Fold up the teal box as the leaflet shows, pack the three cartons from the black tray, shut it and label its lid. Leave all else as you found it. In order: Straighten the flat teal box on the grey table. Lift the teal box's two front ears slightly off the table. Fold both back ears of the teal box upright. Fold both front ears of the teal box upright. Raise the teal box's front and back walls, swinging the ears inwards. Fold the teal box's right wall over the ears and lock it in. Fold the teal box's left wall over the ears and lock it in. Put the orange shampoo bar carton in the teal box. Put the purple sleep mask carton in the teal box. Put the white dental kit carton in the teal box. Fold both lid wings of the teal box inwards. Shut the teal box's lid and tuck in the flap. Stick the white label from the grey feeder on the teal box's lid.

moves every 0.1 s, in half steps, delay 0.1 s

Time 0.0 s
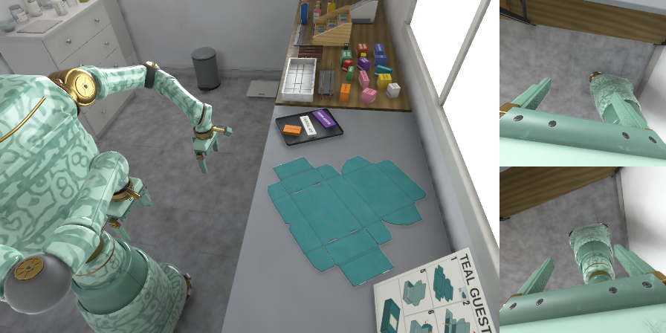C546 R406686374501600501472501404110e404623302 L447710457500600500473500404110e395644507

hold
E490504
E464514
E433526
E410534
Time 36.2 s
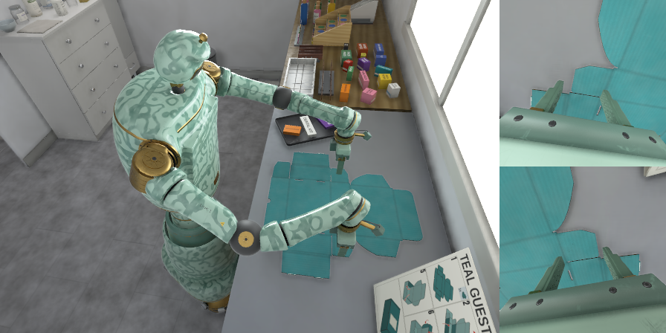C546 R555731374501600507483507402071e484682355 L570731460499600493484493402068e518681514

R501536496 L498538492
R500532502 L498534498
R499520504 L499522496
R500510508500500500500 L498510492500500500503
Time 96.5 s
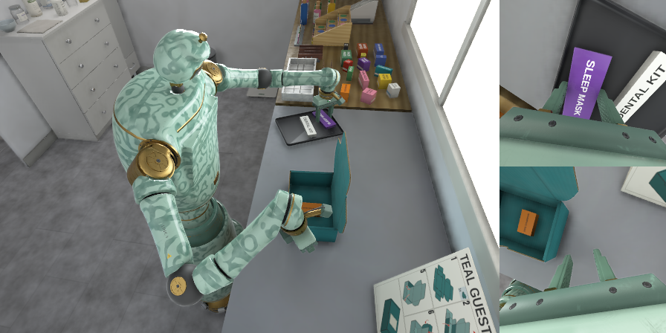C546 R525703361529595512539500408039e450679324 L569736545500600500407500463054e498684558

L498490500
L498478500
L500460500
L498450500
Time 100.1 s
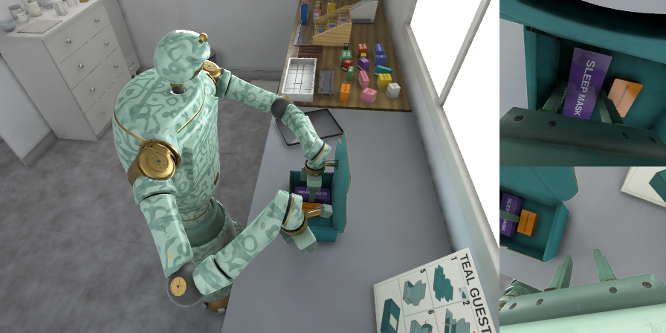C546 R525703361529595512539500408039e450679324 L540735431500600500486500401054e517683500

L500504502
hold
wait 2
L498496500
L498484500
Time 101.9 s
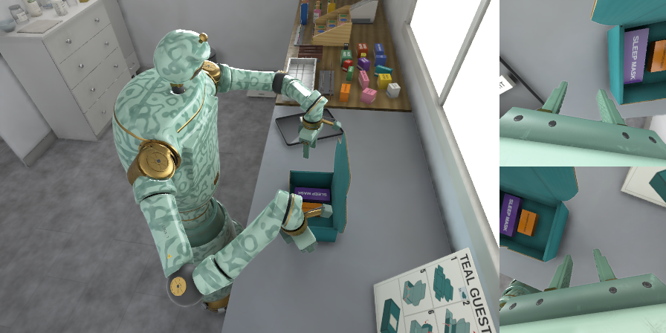C546 R525703361529595512539500408039e450679324 L542712468500600500445500416055e518674532

L515512638502550500500e443520596
L516514636500550500500e439518587
L517514638502550500500e437514579
L516514636502550500500e438512566
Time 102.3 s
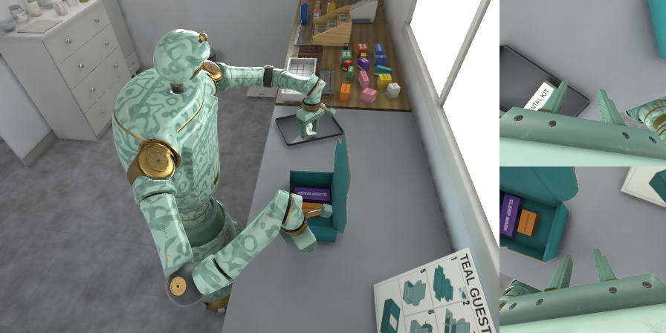C546 R525703361529595512539500408039e450679324 L545715497500600499419499442055e506678552

L516514634502550500500e439510558
L515512618502544500500e448506546
L513510601502536500500e460504533
L510508578502528500500
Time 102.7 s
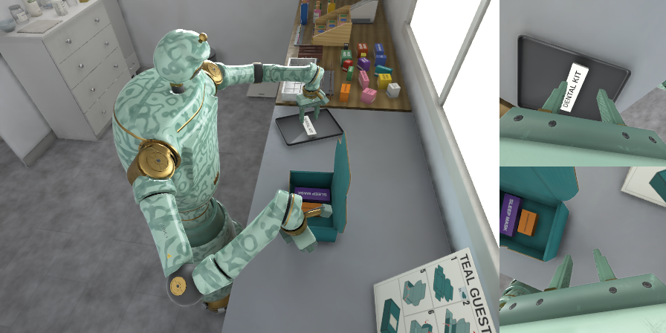C546 R525703361529595512539500408039e450679324 L548718524500600500404500472055e493681565

L505506552502520500500
L501504526
hold
hold
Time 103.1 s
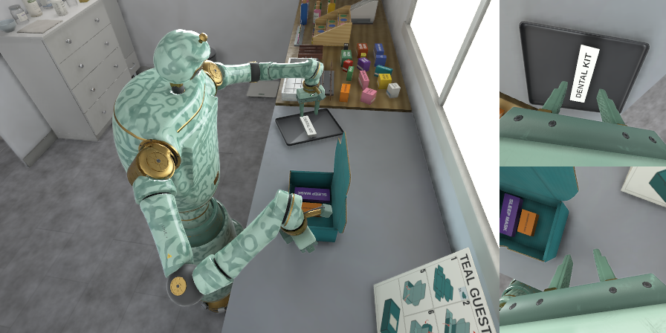C546 R525703361529595512539500408039e450679324 L550719533500600500401500484055e489681568

L500498500500500500500
hold
L498502500
L498510498
L498522498
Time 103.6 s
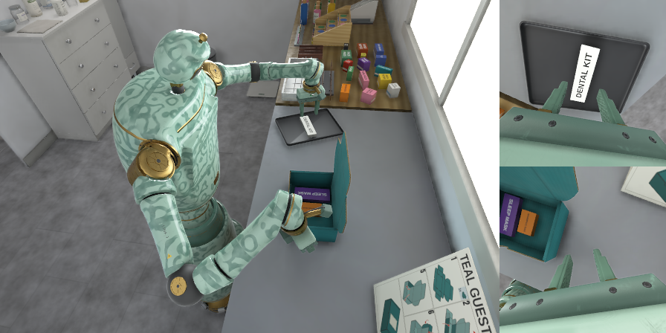C546 R525703361529595512539500408039e450679324 L550719533500600500401500484055e489681568

L500540498
L500554498
L500554498e488538484
L500546500
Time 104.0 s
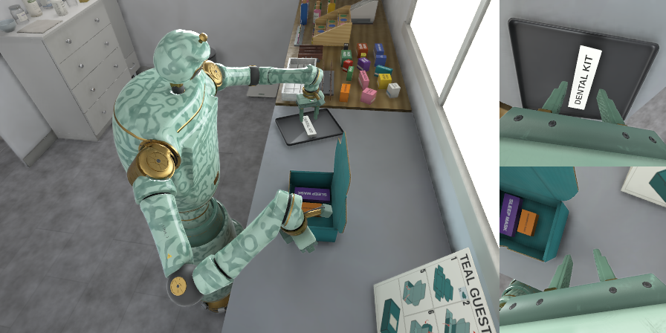C546 R525703361529595512539500408039e450679324 L549727533500600500401500484055e487686567

L500534500
L498522500
L498510500
hold
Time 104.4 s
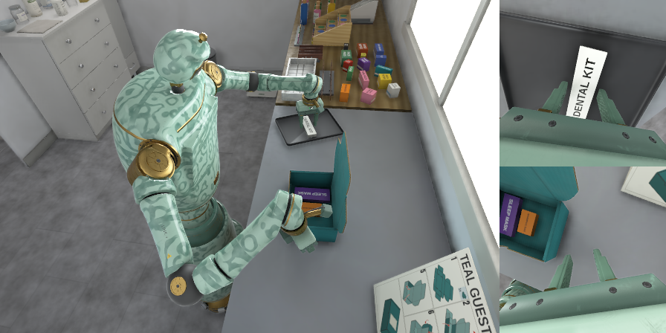C546 R525703361529595512539500408039e450679324 L549735533500600500401500484055e485691565

hold
L500500500500500500488
hold
hold
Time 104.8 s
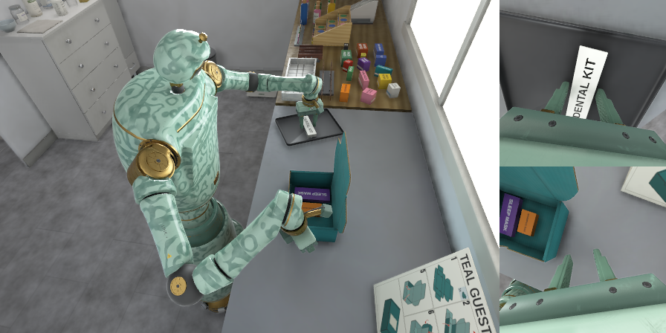C546 R525703361529595512539500408039e450679324 L549736533500600500401500484043e485691564

L500500500500500500494
hold
L498498500
L498490500
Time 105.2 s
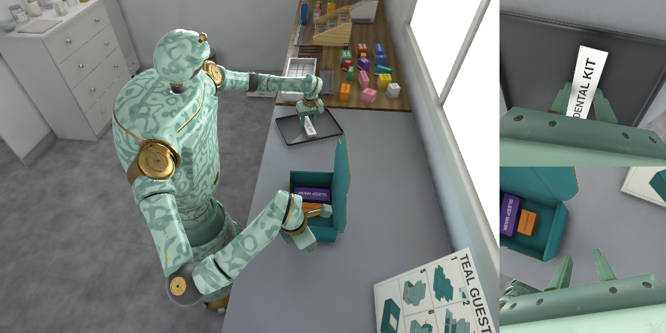C546 R525703361529595512539500408039e450679324 L550736533500600500401500484039e485691564

L498478500
L500462500
L500450500
L498456500
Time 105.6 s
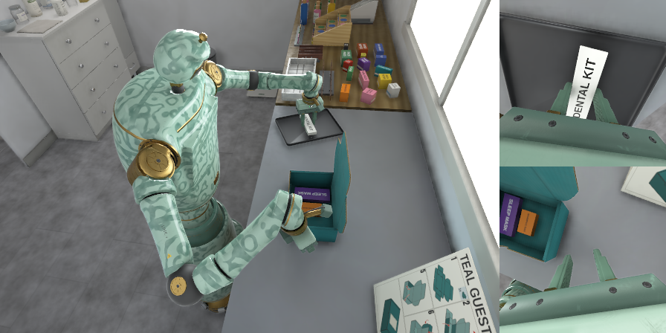C546 R525703361529595512539500408039e450679324 L549731533500600500401500484039e486688566

L498470500
L498486500
hold
hold
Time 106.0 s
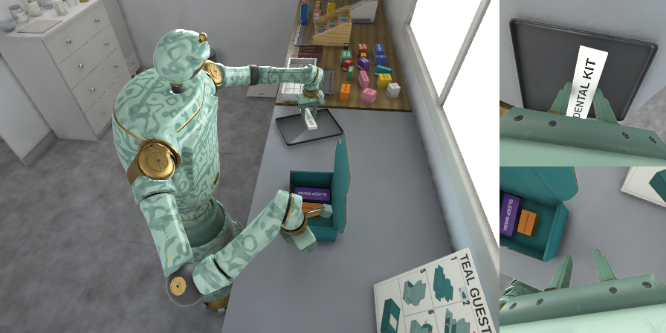C546 R525703361529595512539500408039e450679324 L549725533500600500401500484039e487684567

L497496486500490500500
L494492471500480500500
L491488457500472500500e516500488
L488486445500466500500
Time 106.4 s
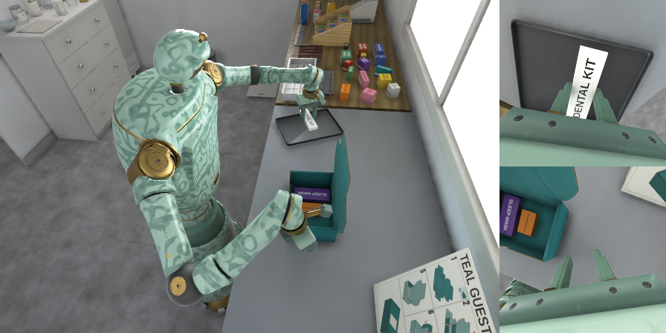C546 R525703361529595512539500408039e450679324 L549724530500600500403500477039e489683567

L485484430500458500500
L485482419500450500500
L484480413498444500500
L484480413498444500500
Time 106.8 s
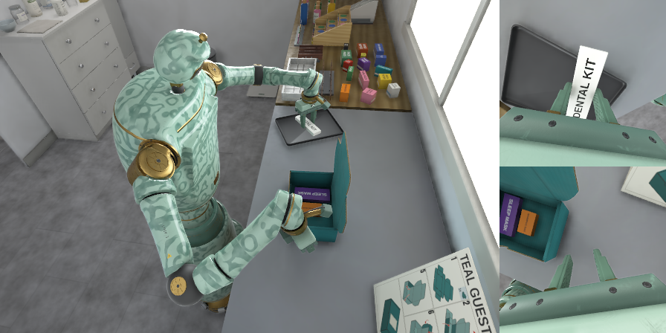C546 R525703361529595512539500408039e450679324 L546721515500600501414501448039e494682563

L482480414500444500500e543488460
L481480412500446500500e544488456
L483480410498446500500e547482451
L482480406498444500500e547478443
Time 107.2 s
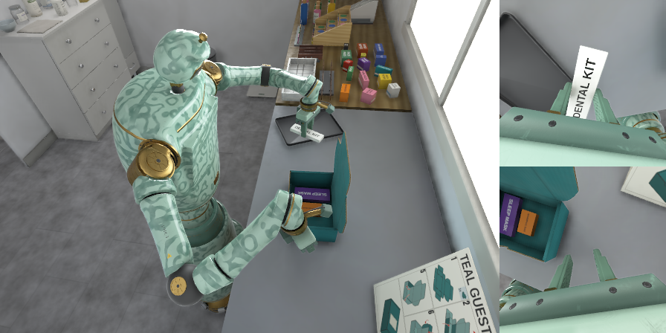C546 R525703361529595512539500408039e450679324 L543717496500600501442501418039e504679555

L484480393498446500500e552478428
L483482381498454500500e553478411
L486488376500468502500e546484400
L488492374500480500500e538488392
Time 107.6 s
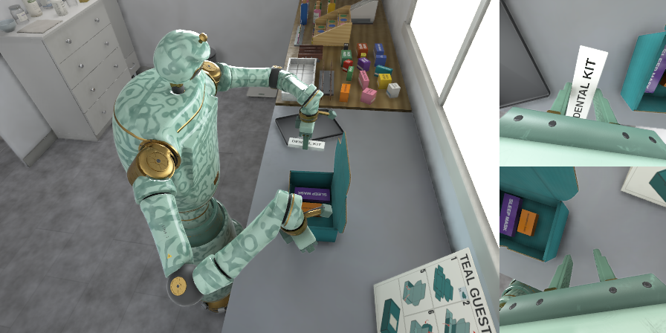C546 R525703361529595512539500408039e450679324 L539713473500600500477500403039e515674540

L490496373498490500500e527496388
L492498373e518498384
L493500371e507498378
L493500369498500498500e496498374
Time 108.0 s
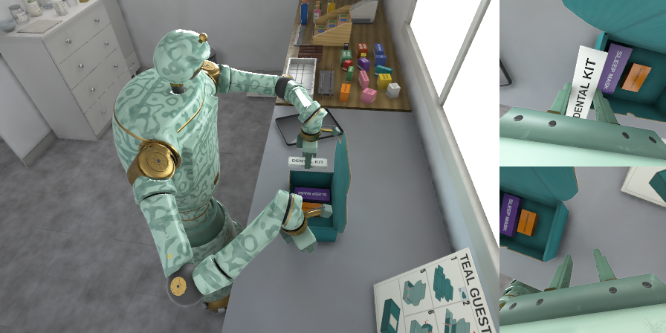C546 R525703361529595512539500408039e450679324 L537712446499600501486501401039e522671515

L493498371e484496375
L494500373e473494373
L494500373e460490369
L493506379
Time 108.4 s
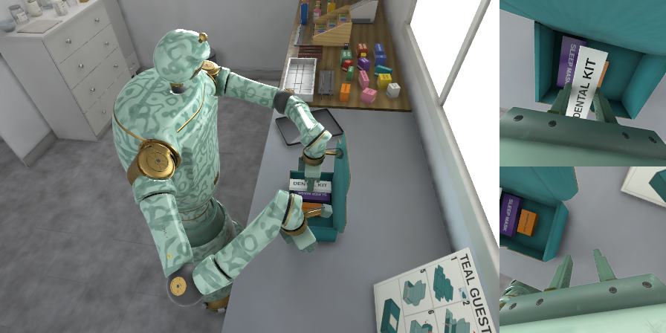C546 R525703361529595512539500408039e450679324 L536712418499600501486501401039e519670487

L497528411
L501554447
L504572479
L503578495
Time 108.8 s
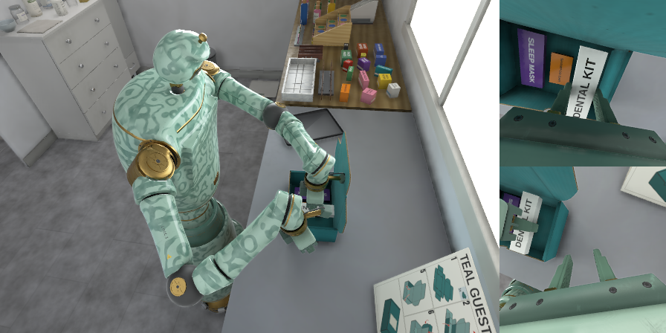C546 R525703361529595512539500408039e450679324 L535718399499600501486501401039e508668465

L502572502
L500558500
L500542500
L500526500500500498508
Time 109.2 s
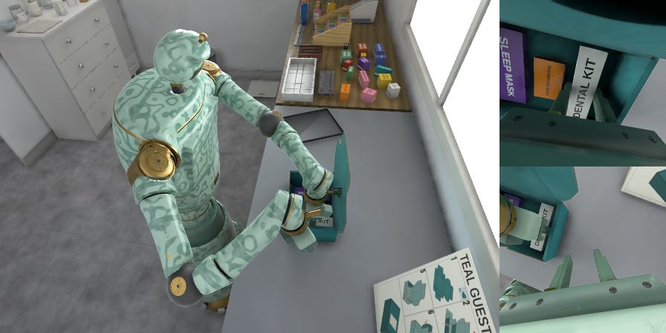C546 R525703361529595512539500408039e450679324 L535733398499600501486500401039e505675463

L500512502
hold
hold
hold
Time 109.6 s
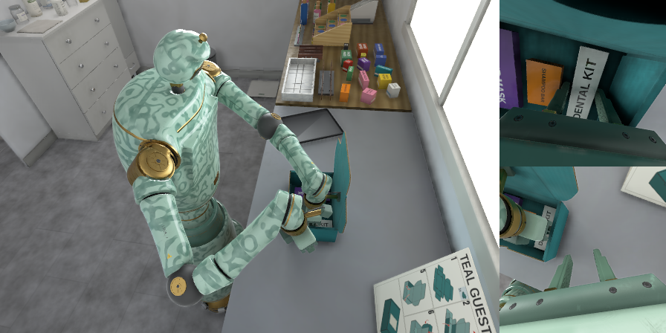C546 R525703361529595512539500408039e450679324 L535736398500600500486500401047e504676463

hold
L498496500
L498486500
L498470500
L498452500
L496434501
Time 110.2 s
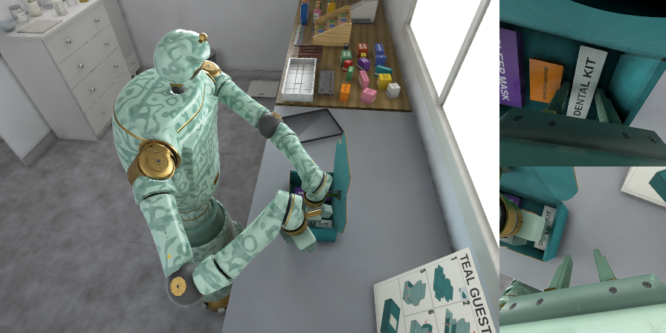C546 R525703361529595512539500408039e450679324 L535733398500600500486500401047e505675464

L493414504
L490404512500502500500
L496420548497514495500
L504448589494528489497
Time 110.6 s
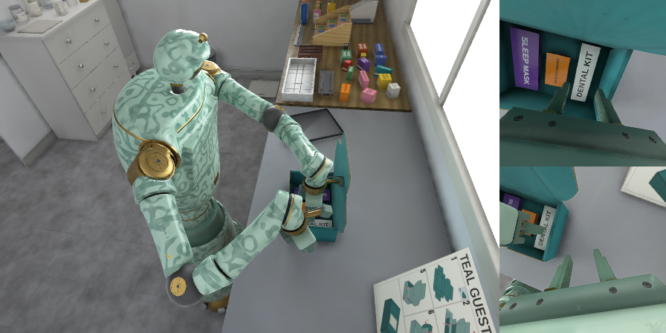C546 R525703361529595512539500408039e450679324 L534716399501600500486500401047e509669467

L511470618493536485500
R500498502 L511478629494540483500
R502494500504494497500 L509482629494540483500
R508490498505486495500 L511482629492540483496
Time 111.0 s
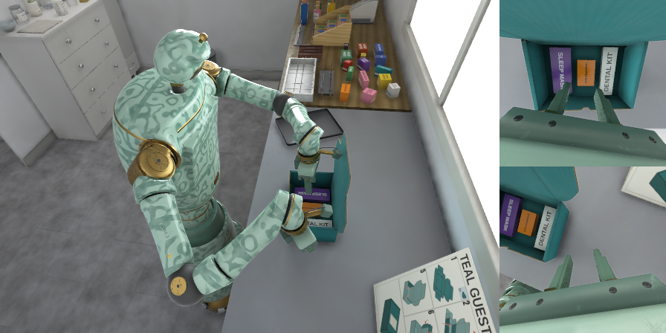C546 R525703361529595512539500408039e450679324 L536708421512599492462497407044e519673494

R514486497508474490500 L514480626490544482500e487536640
R518482498514466487500 L519476621486550481500e466546632
R522476497517458484500 L525474601480554482500e454554612
R526472497517452482500 L533470579476558483500e449554586
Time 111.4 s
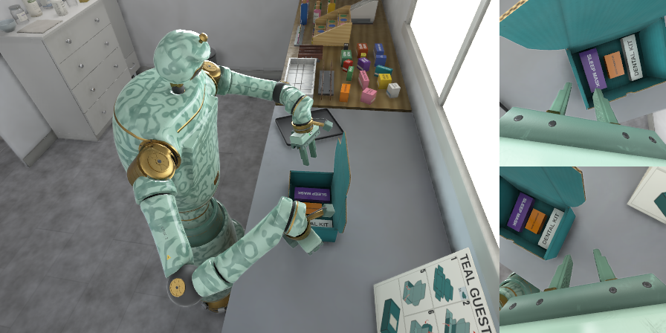C546 R528701360531592524555503416039e449681325 L539703447521595478434497425040e517681524

R527472494518448480500 L539468561472562481500e451550559
R527470494520450479500 L541464549470562482500e459540537
R527472494520450479500 L542464542468560484500e471530518
R530474498519450482500 L544466536468560486500e486518501
